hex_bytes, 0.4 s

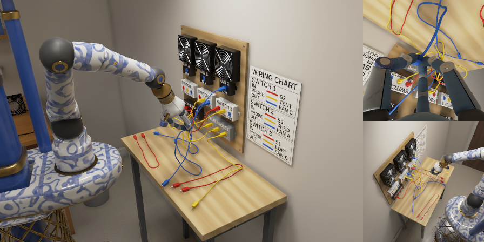R -12 572 1121, 38 89 26, -59 1 81, 5, tips 0 -21 145, 3 1 145, -7 2 147. Base. Camera 771, -2 44 90, 100 4 0

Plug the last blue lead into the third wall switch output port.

5616AC903821820AC4B8C80084A7C17C17DA78184B7D9781800800800
